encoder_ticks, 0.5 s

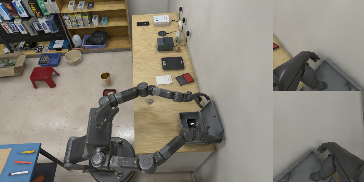R joints 116 13 -96 49 -129 45 -50, 840 -81 1097, 70 57 -42, 63 -77 1, 80, tips 15 0 124, 24 94 125, 6 95 125, -10 40 66, -21 39 60. L joints 106 21 -72 56 -144 54 -58, 834 148 1096, 73 -54 -42, -59 -81 0, 80, tips 15 1 125, 24 -95 125, 6 -94 125, -10 -40 66, -22 -40 59. Torso joints 168. Base. Camera 365 -552 2275, -3 58 -81, 100 -2 -5
3369,2197,957,2608,575,2565,1483,80,15,0,124,24,94,125,6,95,125,-10,40,66,-21,39,60,3252,2284,1224,2689,413,2659,1384,80,15,1,125,24,-95,125,6,-94,125,-10,-40,66,-22,-40,59,168,0,0,2048

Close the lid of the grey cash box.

3369,2165,957,2588,570,2573,1494,79,15,0,124,24,94,125,6,95,125,-10,40,66,-21,39,60,3256,2255,1217,2676,396,2668,1401,80,15,0,124,24,-94,126,6,-95,125,-10,-40,66,-21,-40,59,168,0,0,2048
